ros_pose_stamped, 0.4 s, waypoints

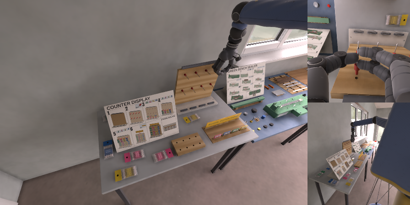R 901 -524 1076, 2 0 -100, -24 97 0, 0, tips 0 -12 159, 15 8 160, -15 8 160. Base. Camera 140 -14 1594, 71 -5 -71, -8 -100 0
pose: {position: {x: 0.9008, y: -0.5239, z: 1.0764}, orientation: {x: -0.121, y: 0.993, z: 0.000, w: 0.011}}
gripper: {position: 0.0000}
thumb: {thumb_x: 0.0000, thumb_y: -0.0118, thumb_z: 0.1595}
index: {index_x: 0.0152, index_y: 0.0079, index_z: 0.1602}
middle: {middle_x: -0.0152, middle_y: 0.0075, middle_z: 0.1602}
base: {forward: 0.0000, left: 0.0000, turn_left: 0.000}

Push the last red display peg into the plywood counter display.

pose: {position: {x: 0.8965, y: -0.5245, z: 1.0777}, orientation: {x: -0.122, y: 0.992, z: 0.001, w: 0.012}}
thumb: {thumb_x: 0.0000, thumb_y: -0.0088, thumb_z: 0.1575}
index: {index_x: 0.0152, index_y: 0.0059, index_z: 0.1582}
middle: {middle_x: -0.0152, middle_y: 0.0055, middle_z: 0.1582}
base: {forward: -0.0001, left: 0.0000, turn_left: 0.000}
